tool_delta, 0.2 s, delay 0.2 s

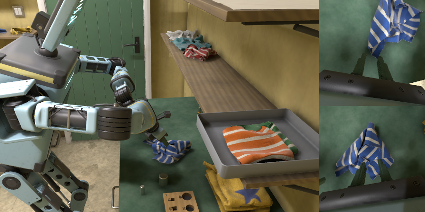R 20 704 971, 40 86 30, 59 1 -81, 31. L -85 728 1116, 44 89 -12, -26 0 -96, 30. Base. Camera 1600, 0 47 88, 100 0 0

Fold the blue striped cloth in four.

R455487511505496491500 L506517523503500495500 B500500500
